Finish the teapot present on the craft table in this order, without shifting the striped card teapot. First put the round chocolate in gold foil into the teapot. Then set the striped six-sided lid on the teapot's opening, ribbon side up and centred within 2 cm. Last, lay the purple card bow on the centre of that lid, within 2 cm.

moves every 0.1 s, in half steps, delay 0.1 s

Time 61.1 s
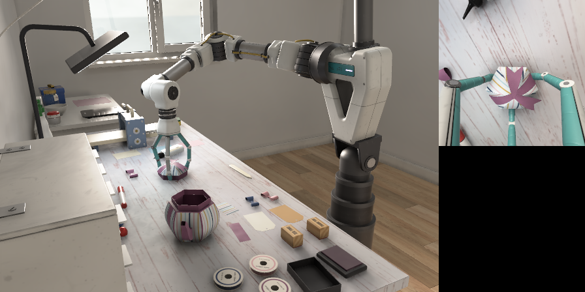C519 R455626558500600500586500449090t500450699i546526700m456526699e502521627

hold
R505476496
R507454490
R518432464500502503500
R531426438501502504500
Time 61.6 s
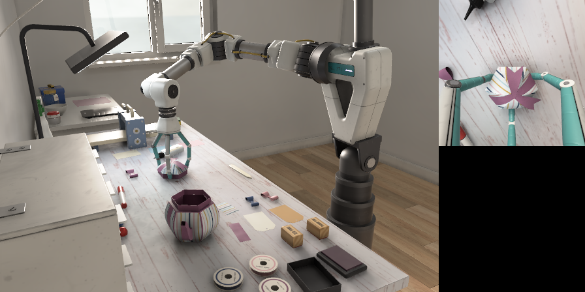C519 R456622557500600500586500449089t500450699i545525699m456525699e502519627

R543434409502502506500e482462459
R551444391503502508500i491497500m509497500e473456436
R557454381503502508500
R561460376501504509500
R562462375501504509500
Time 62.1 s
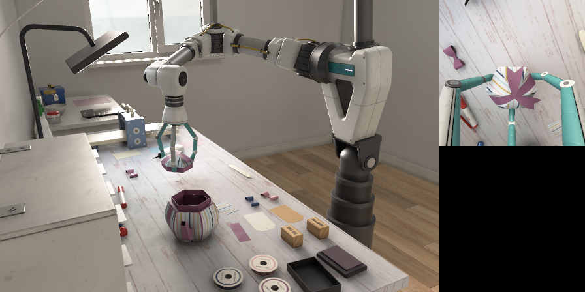C519 R464611538495600502585505448089t500450699i545526700m456526699e497511615

R560464375501504509500
R560462375503502510500e476462393
R560462375503502510500e482460387
R558462373503502510500e487462383
R557462374501504509500e493466376
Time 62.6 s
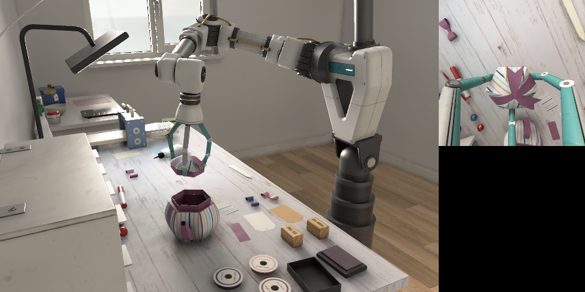C519 R475603513488599504583512446089t500450699i545526700m456526699e492503592

R550456375500504510500
R541454373500504510500i490496499m510496499
R524456371500502510500
R509460367501502509500
R500474364503502510500
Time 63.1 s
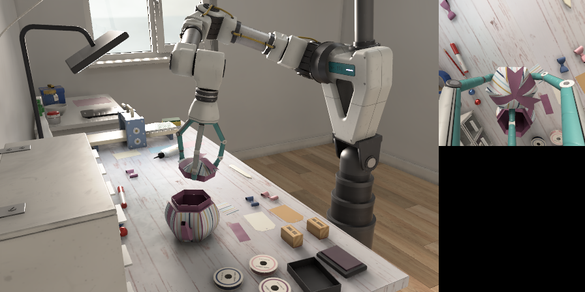C519 R483595487482598505581518444089t500450699i545526700m456526699e494497566

R495488365503502510500
R495502382500502507500
R496510406499502506500
R499508441
R500504470
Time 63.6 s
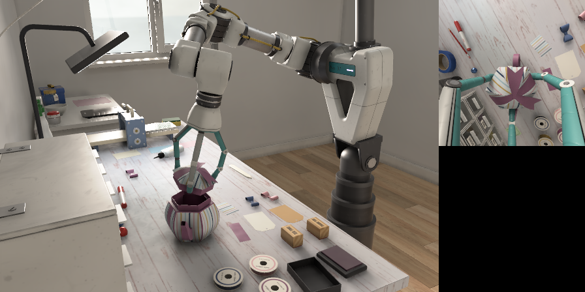C519 R481594463477597507579523443089t500450699i545526700m456526699e498500544

Ri491497499m510497499
hold
hold
R500502500496498495500
R498504501493498490500
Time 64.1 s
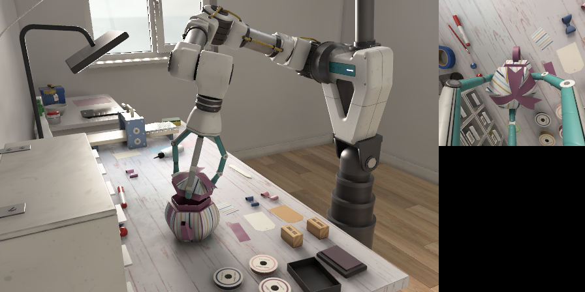C519 R481594461477597506579523443089t500450699i546526699m456526699e498501543

R497506502489496485500
R497506502488496484500
R500506503488496484500
R500506503489496485500t500503500i490498500
R500510500492496489500
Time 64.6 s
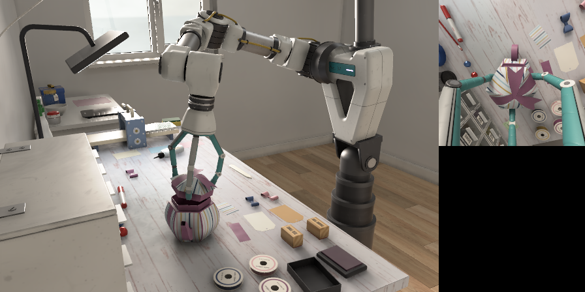C519 R481596461486599499582511444089t500450699i546526699m456526699e494505550

R500512500
R502510499
R503508498
R502506499
R499504498
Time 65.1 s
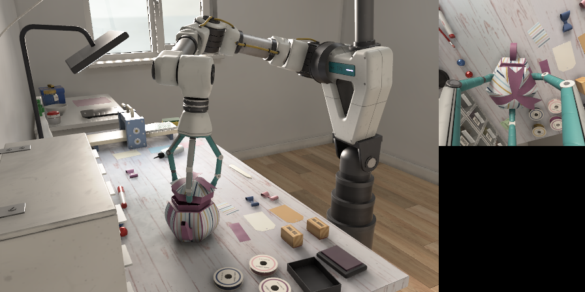C519 R481598461490599496583506445089t500450699i546527700m456526699e493508551

R497504500
R496502501499500498500
R496504501499500496500
R496506501500500493500
R494510499500500490500i489497499
